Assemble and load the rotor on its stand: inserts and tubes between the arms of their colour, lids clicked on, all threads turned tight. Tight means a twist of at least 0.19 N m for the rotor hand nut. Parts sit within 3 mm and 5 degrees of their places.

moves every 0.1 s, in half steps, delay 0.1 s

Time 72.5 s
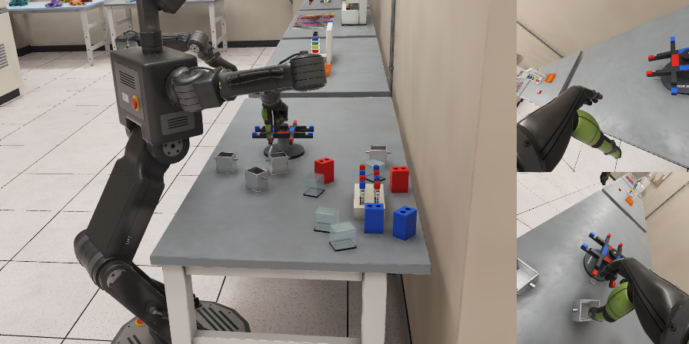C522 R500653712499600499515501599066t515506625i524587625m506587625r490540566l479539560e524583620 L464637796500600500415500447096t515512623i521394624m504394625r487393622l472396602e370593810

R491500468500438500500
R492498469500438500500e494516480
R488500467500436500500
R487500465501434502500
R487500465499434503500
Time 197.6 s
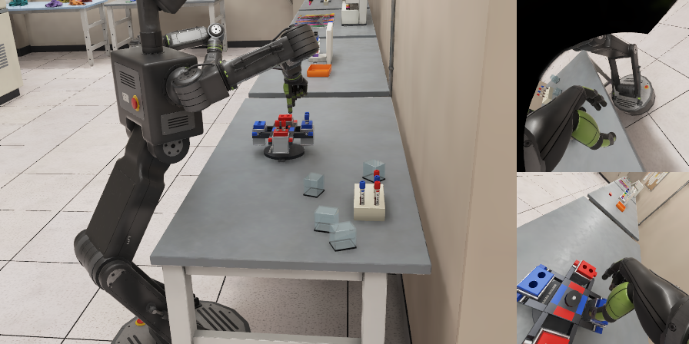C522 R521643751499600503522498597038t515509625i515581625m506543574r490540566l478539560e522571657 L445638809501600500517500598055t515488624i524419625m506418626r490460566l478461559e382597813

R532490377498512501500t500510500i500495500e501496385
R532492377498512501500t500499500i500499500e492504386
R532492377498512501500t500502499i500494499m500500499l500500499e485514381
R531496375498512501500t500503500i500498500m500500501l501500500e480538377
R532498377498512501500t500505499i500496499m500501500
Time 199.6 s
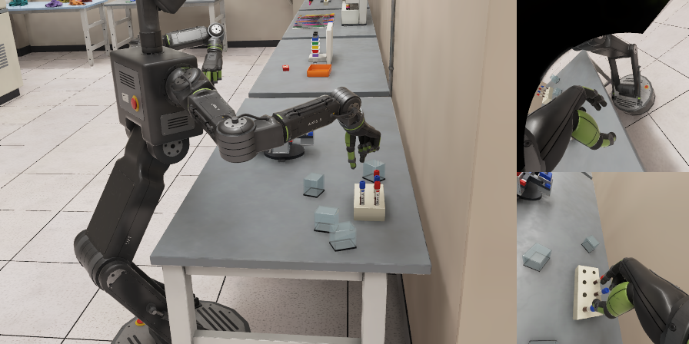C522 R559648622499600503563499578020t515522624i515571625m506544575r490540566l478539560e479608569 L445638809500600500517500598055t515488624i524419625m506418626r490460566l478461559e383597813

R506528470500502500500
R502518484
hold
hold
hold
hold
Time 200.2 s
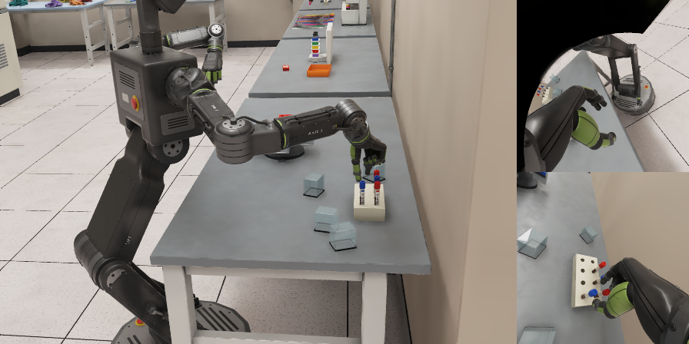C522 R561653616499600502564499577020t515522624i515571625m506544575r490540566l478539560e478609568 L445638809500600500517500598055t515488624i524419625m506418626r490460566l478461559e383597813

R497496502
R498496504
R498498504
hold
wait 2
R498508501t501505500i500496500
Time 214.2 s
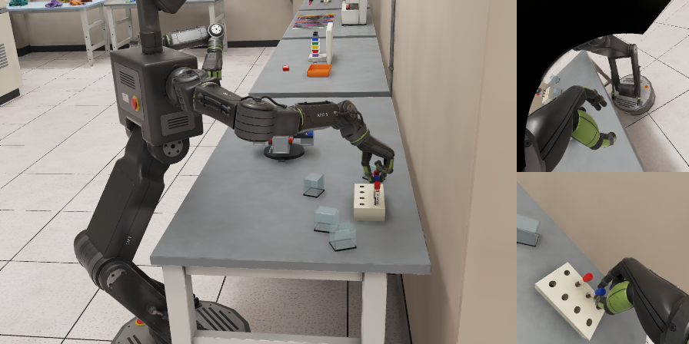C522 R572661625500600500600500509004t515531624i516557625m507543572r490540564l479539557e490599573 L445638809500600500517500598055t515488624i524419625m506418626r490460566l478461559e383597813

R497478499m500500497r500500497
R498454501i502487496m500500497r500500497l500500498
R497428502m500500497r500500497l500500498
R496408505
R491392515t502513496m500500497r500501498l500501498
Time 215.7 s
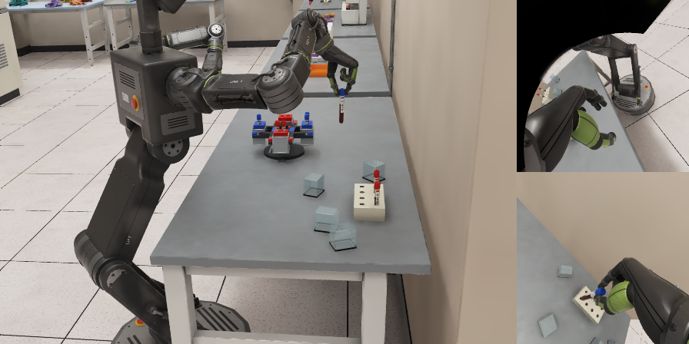C522 R551605661500600501600500509004t515532624i516557626m507545563r490542556l478541551e507584588 L445638809500600500517500598055t515488624i524419625m506418626r490460566l478461559e383597813

R436482606e543444589
R436488606e538446595
R434494608e532448604
R432496609
R434496608e512446614
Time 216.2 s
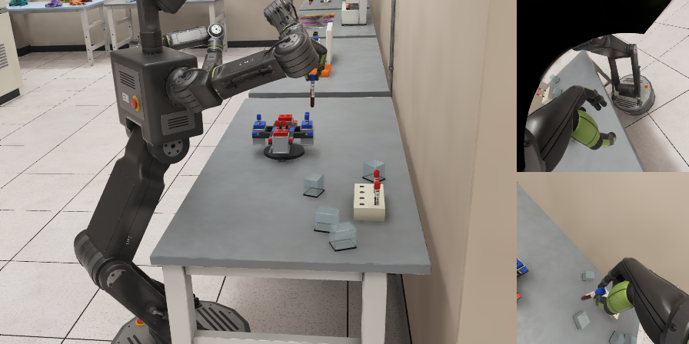C522 R532602690499600500600500509004t515532624i516557626m507545563r490542556l478541551e518568613 L445638809500600500517500598055t515488624i524419625m506418626r490460566l478461559e383597813

R434498608e496440615
R436498606e488452617
R436500606e475452619
R435498605e463454615
R435498605e459472617
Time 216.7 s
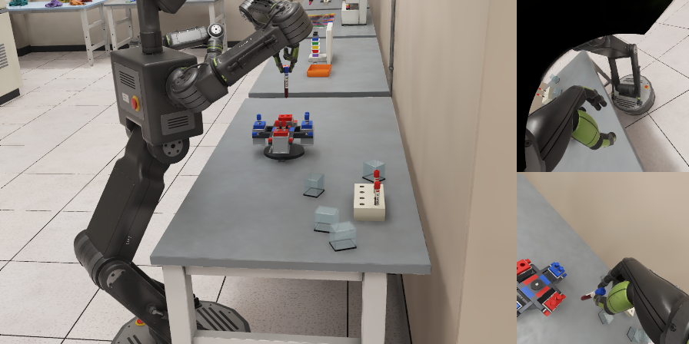C522 R514602721499600500600501509004t515532624i516557626m507545563r490542556l478541551e515554646 L445638810500600500517500598055t515488624i524419625m506418626r490460566l478461559e382597813

R436504604e460492614
R439522600e461506612
R445542591e462520603
R458566571e475536586
R470584546e499564568
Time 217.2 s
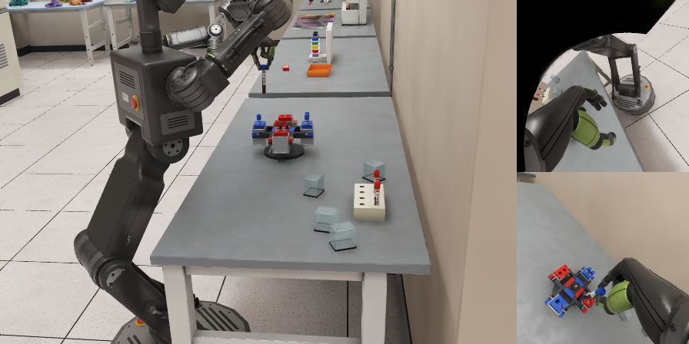C522 R496607749499600500600501509004t515532624i516557626m507545563r490542556l478541551e503552677 L445638810501600500517500598055t515488624i524419625m506418626r490460566l478461559e383597813

R484582523e514574548
R491572508502498499500e518568531
R496556501e513552520
R497540499e509540513
R498522497e505526508
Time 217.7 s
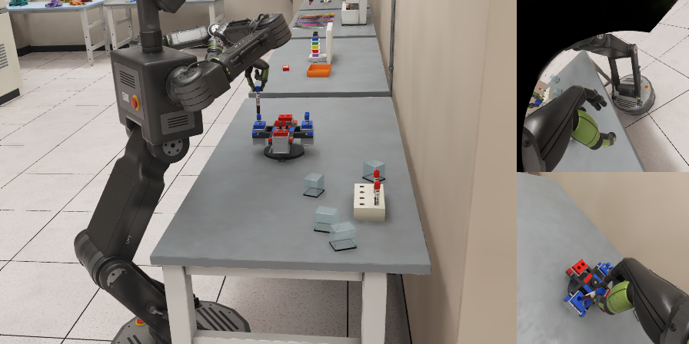C522 R491627757499600500600501510004t515532624i516557626m507545563r490542556l478541551e505568689 L445638809500600500517500598055t515488624i524419625m506418626r490460566l478461559e383597813

R498504497
hold
hold
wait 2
R501498494
hold
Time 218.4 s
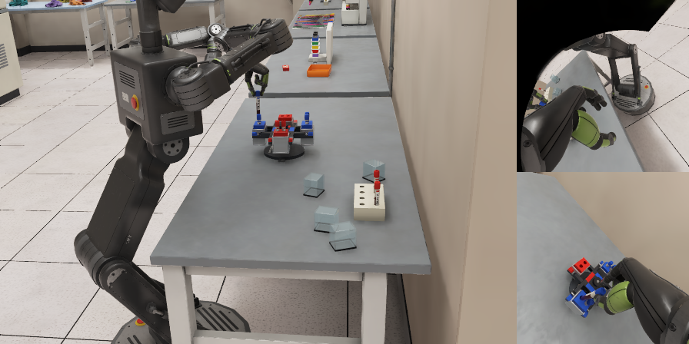C522 R491630757499600500600501510004t515532624i516557626m507545563r490542556l478541551e506571690 L445638810500600500517500598055t515488624i524419625m506418626r490460566l478461559e382597813

hold
R499498496
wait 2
R501500497501500497500
R501504497499502496500
R501508497
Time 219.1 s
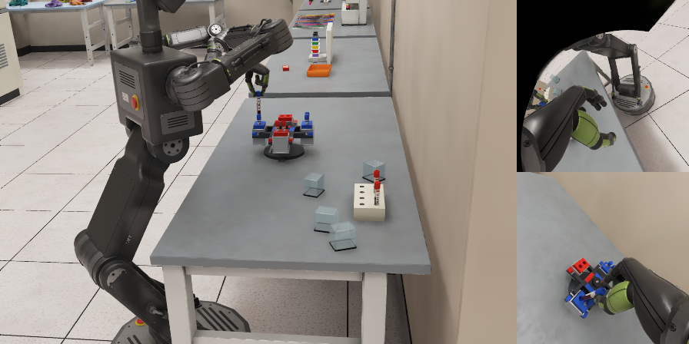C522 R492631757500600500600500509004t515532624i516557626m507545563r490542556l478541551e507571689 L445638809500600500517500598055t515488624i524419625m506418626r490460566l478461559e382597813

R501512497499500498500e502520506
R499518498e506530506
R498524497e505532508
R499530496e506530506
R499540496e505542508
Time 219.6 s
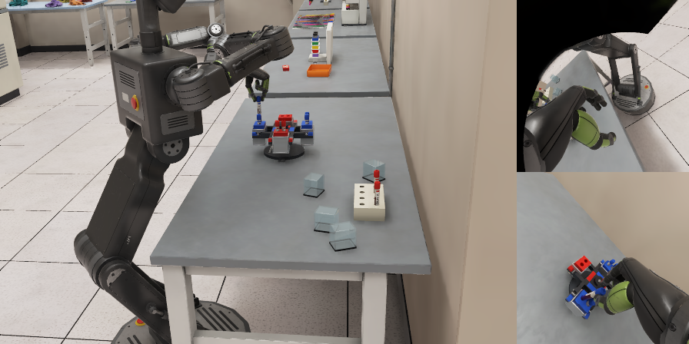C522 R492636757501600500600499509004t515532624i516557626m507545563r490542556l478541551e507576691 L445638810501600500517500598055t515488624i524419625m506418626r490460566l478461559e383597813

R498542497e507552507
R499540498
R501536497e502538506
R499530496e504542502
R498522497e503532501
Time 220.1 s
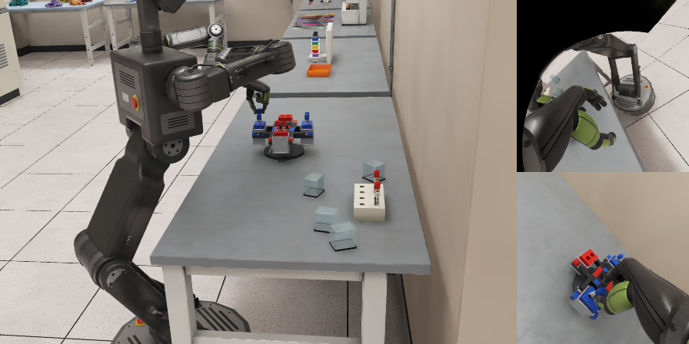C522 R492648757501600500600499509004t515532624i516557626m507545563r490542556l478541551e509588692 L445638810500600500517500598055t515488624i524419625m506418626r490460566l478461559e382597813

R498514497
R498508497
hold
R501498497
hold
Rt501510497i501490496r500501500
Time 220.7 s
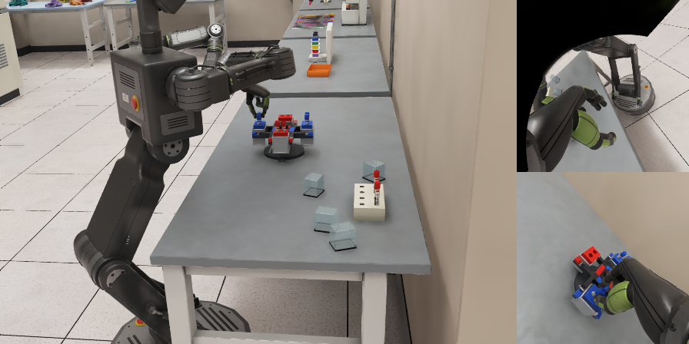C522 R492651757501600500600499509004t515532624i516557626m507545563r490542556l478541551e509592692 L445638809501600500517500598055t515488624i524419625m506418626r490460566l478461559e382597813

Rt500503499i500496499r500501500
Rt500499500i500501500r500499500
R498496497t500497500i500503500r500499500
R498494497t501495500i500505500
R501478497t500488500i499515499m500498503r500500503l500500503
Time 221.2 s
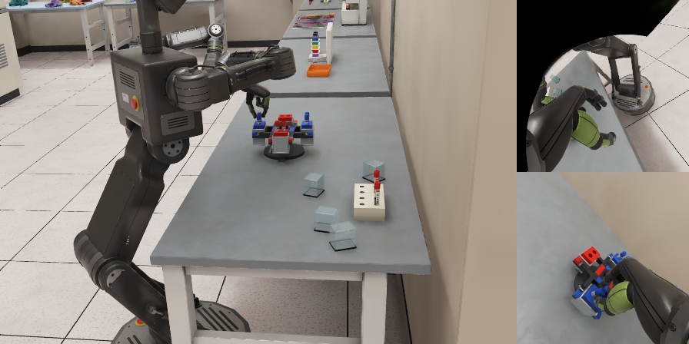C522 R492650757501600500600499509008t515529624i516559626m507545563r490542556l478541551e509592692 L445638810500600500517500598055t515488624i524419625m506418626r490460566l478461559e383597813

R505462492t500493500i499512499m500499507r500499504l500499503
R521458470500498500500t500498500m499500506r500499507l501498506e520460468
R541464442500494500500i500501500m499500506l500499503e534450442
R562476419500494500500t500501500m500500505r500499504l500500503e549464413
R572486405501492502500m500500502r500500502l500500502e553486394
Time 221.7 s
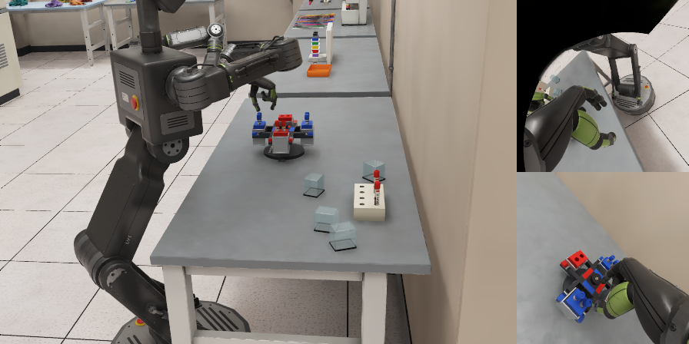C522 R499642749502600500599498512020t515522624i515572625m506543571r490541563l478540556e514584685 L445638810501600500517500598055t515488624i524419625m506418626r490460566l478461559e383597813

R574492401501490502500m500500502r500500502e548494383
R573498403500490500500e537498378
R573498403500490500500l500500501e525500374
R573498403500490500500
R570496402500488500500
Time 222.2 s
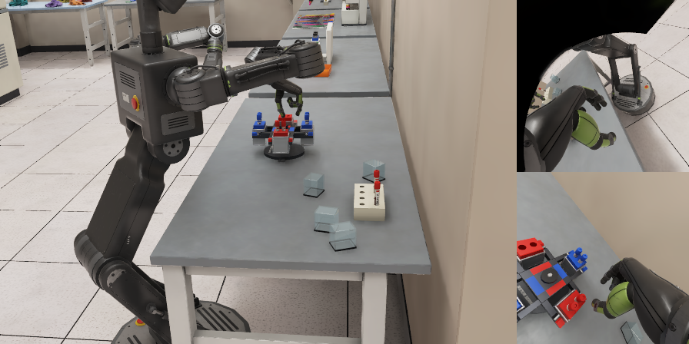C522 R520641723501600501598499521020t515522624i515572625m506543574r490540566l478540559e526582652 L445638809500600500517500598055t515488624i524419625m506418626r490460566l478461559e382597813

R568500399498488501500
R565500395500488500500
R562498393500488500500
R558498391500488500500
R555498390500488500500
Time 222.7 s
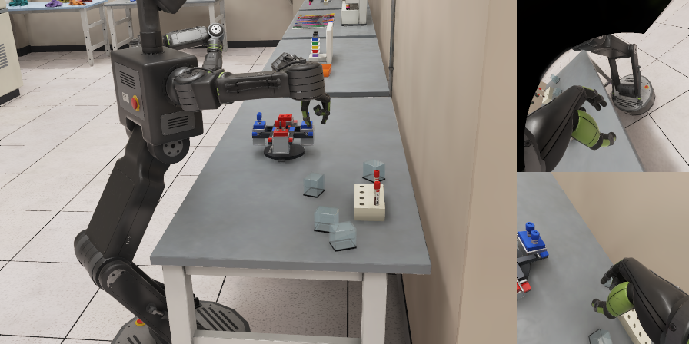C522 R538641695501600501595499532020t515522624i515572625m506543574r490540566l478540559e522587613 L445638809501600500517500598055t515488624i524419625m506418626r490460566l478461559e382597813

R553500387500488500500
R548498387500488500500
R546498387500488500500
R544498385500486500500
R540498386500488500500
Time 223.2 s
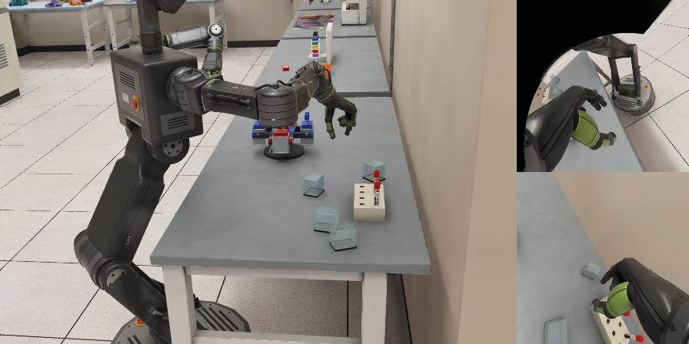C522 R553641664500600502590499543020t515522624i515572625m506543574r490540566l478540559e504594584 L445638809500600500517500598055t515488624i524419625m506418626r490460566l478461559e383597813

R536500386500488500500
R533502386500488500500
R534506384500490500500e450516475
R532510391500490500500e466516484
R528516400497492499500e472512487
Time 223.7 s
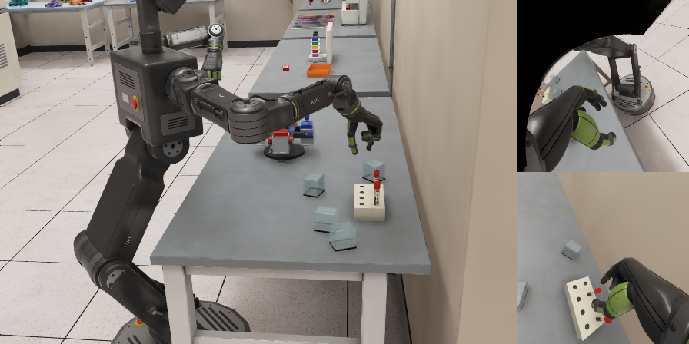C522 R564642633500600503585499552020t515522624i515572625m506543574r490540566l478540559e486599571 L445638809500600500517500598055t515488624i524419625m506418626r490460566l478461559e383597813

R523524418497494499500
R518530436500494500500
R510532457
R505532475499498498500
R501518490
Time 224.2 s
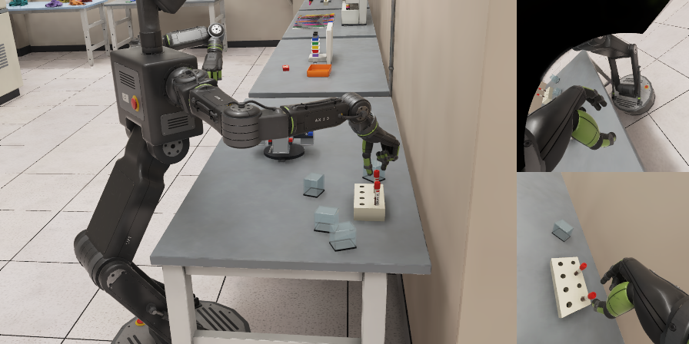C522 R570650615499600502582499557020t515522624i515572625m506543574r490540566l478540559e482600569 L445638809500600500517500598055t515488624i524419625m506418626r490460566l478461559e383597813

hold
R497498499
hold
R498500501t500504500i500496500
R499510503
R501522504498498501500t500504500i500496500
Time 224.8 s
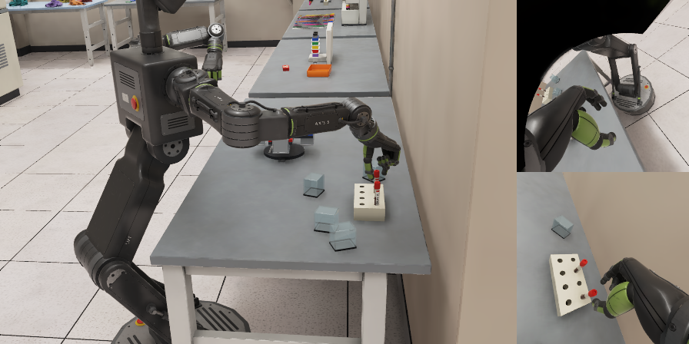C522 R570653614500600502582499557017t515524624i515570625m506543574r490540566l478540559e482600569 L445638809500600500517500598055t515488624i524419625m506418626r490460566l478461559e383597813

R499532503t500504500i500496500
R498536501i500496500
R497522499t500503500i500496500
R496506501t500504500i500496500
Ri500496500
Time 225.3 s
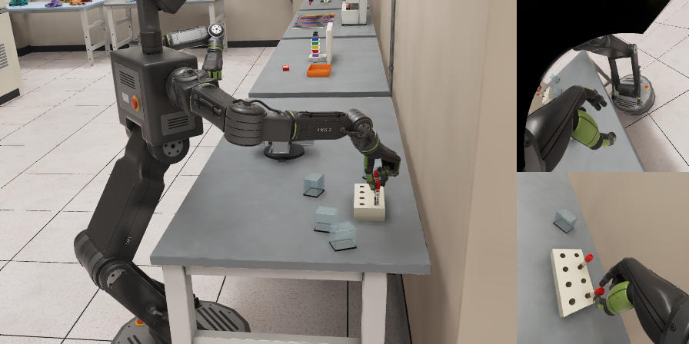C522 R571660615499600501582500558009t516529624i515564625m506543574r490540566l478540559e484600570 L445638809500600500517500598055t515488624i524419625m506418626r490460566l478461559e383597813

R497498499t499504500i500495500
Rt499504500i500495500
R498498501t499501500i500497500
Rt501504499i501496499
Rt502509497i502491497m500500498r500500497l501500498
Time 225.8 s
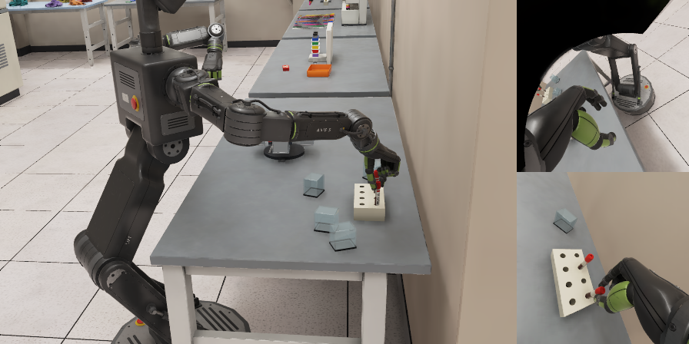C522 R571660615499600501582500558004t515532625i515560626m506543574r490540566l478540559e484600570 L445638809500600500517500598055t515488624i524419625m506418626r490460566l478461559e383597813

Rt502513496i502488495m500500497
R497494499m500500497r500500497l501500497
R497478499t501513496i501488496m500500497r500500497
R498456501i502488496m500500497l500500498
R496432505m500500497r500500497l500500498
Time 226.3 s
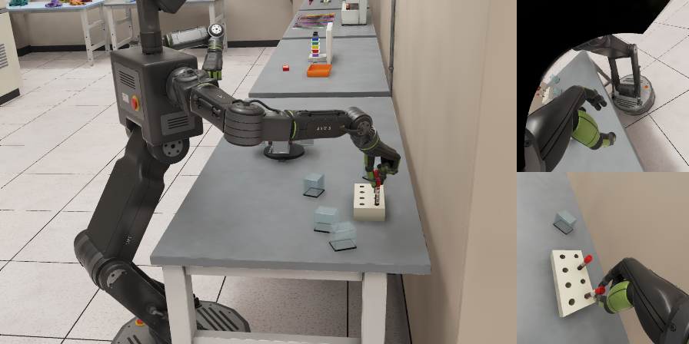C522 R571657615499600501582500558003t515533624i516559625m506543570r490540562l479540556e484600570 L445638809500600500517500598055t515488624i524419625m506418626r490460566l478461559e383597813

R494414513500498500500
R488406536500496500500t502513496m500500497r500500497l500501498
R479404564500492500500
R472420585500490500500m500500497r499501498l500501498
R467436600501490502500
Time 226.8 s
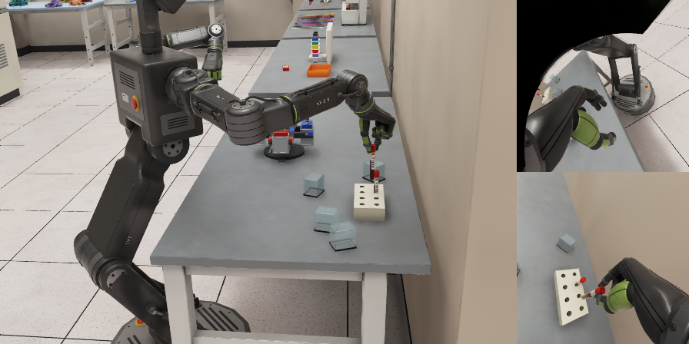C522 R567634625500600501579499561003t515534624i516559625m506544566r491540558l479541553e485599570 L445638809500600500517500598055t515488624i524419625m506418626r490460566l478461559e383597813

R464452609500490500500m500501498r500501499l500501498
R462462613500490500500
R462472613500490500500m500501498r500501499
R461476616501488502500
R461482616501488502500e555474548
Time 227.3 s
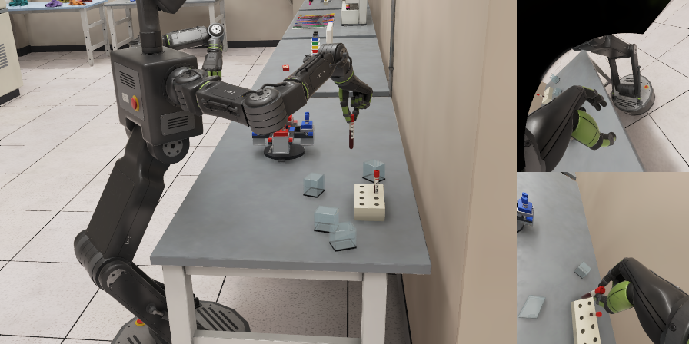C522 R557624656499600501573500568003t515534624i516559625m506545563r490542556l478542551e496595577 L445638809500600500517500598055t515488624i524419625m506418626r490460566l478461559e383597813

R459488617500488500500e557468554
R463490615502488499500e554470558
R461494616502486499500e556468571
R461494616500486500500
R460496614500488500500
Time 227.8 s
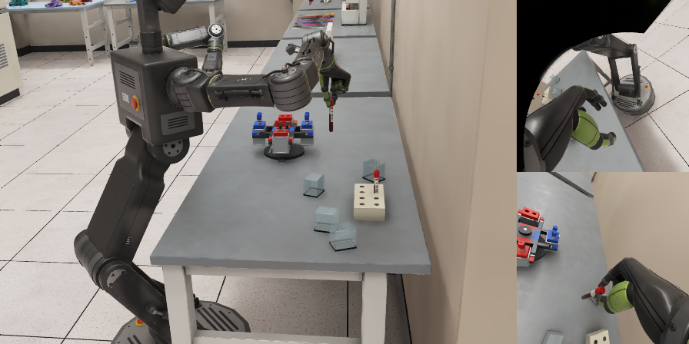C522 R546621688499600501564500577003t515534624i516559625m506545562r490542556l478542551e512587594 L445638809500600500517500598055t515488624i524419625m506418626r490460566l478461559e383597813

R461498616503488501500
R461498616502486499500
R461500616500488500500e534476604
R460502614500488500500e526478605
R460502614502488499500t503513496r500501499e518484608
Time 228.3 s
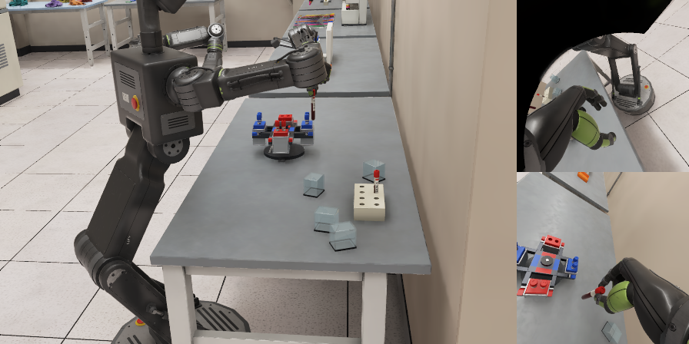C522 R535622721498600500554501584003t515534624i516559625m506545562r490542556l478542551e524580620 L445638809500600500517500598055t515488624i524419625m506418626r490460566l478461559e382597813

R462504613502490499500e510490610
R463504615502490499500e503496615
R462506613502490499500e495502613
R465510604502490499500e488506606
R469512592502492499500e482506593
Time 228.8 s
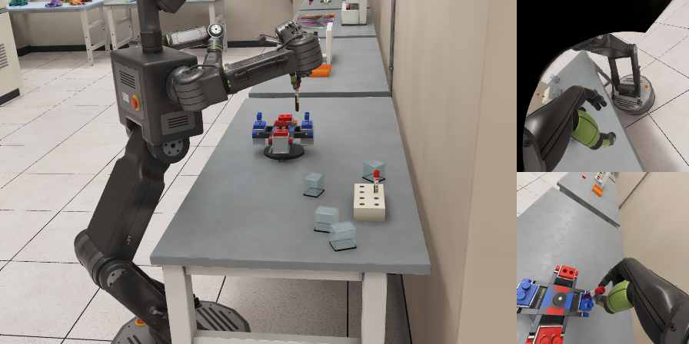C522 R524624753498600500545501589003t516534624i516559625m506545562r490543556l478542550e525577652 L445638810500600500517500598055t515488624i524419625m506418626r490460566l478461559e382597813

R474514577502494499500
R478518562
R486520540503498501500
R493522522
R497514507502498499500
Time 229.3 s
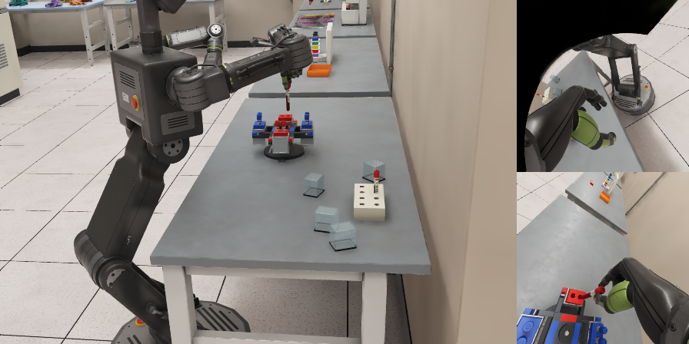C522 R518629771498600500541501591003t516534624i516559625m506545562r490543556l478542550e520580672 L445638810501600500517500598055t515488624i524419625m506418626r490460566l478461559e382597813

hold
hold
hold
R500500493503500501500
R502504492
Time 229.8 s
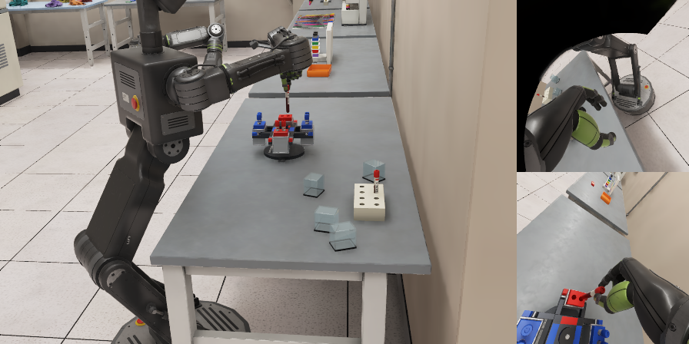C522 R518630772498600501540500591003t516534624i516559625m506545562r490543556l478542550e520582673 L445638809501600500517500598055t515488624i524419625m506418626r490460566l478461559e382597813

R500508493
R498510494
R499516496
R499522498
R499532498
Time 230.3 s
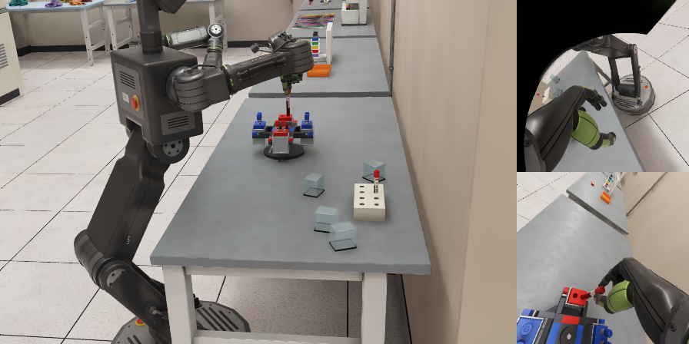C522 R518634771498600502541499591003t516534624i516559625m506545562r490543556l478542550e521584672 L445638809500600500517500598055t515488624i524419625m506418626r490460566l478461559e382597813

R498540497e501516504
R499542496
R498538497502500499500
R498534497
R499530496
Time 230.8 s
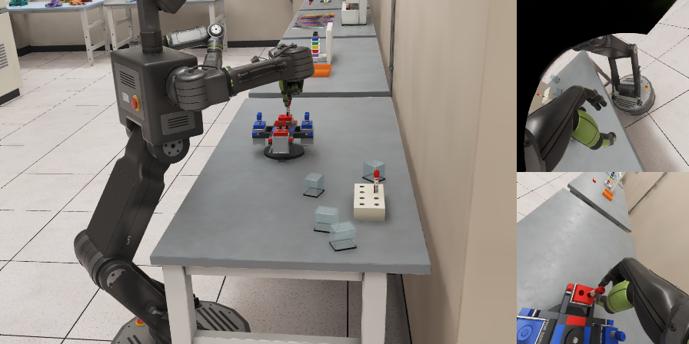C522 R518645772498600502541499591003t516534624i516559625m506545562r490543556l478542550e521588672 L445638810500600500517500598055t515488624i524419625m506418626r490460566l478461559e382597813

R501522497
R498516497
hold
hold
hold
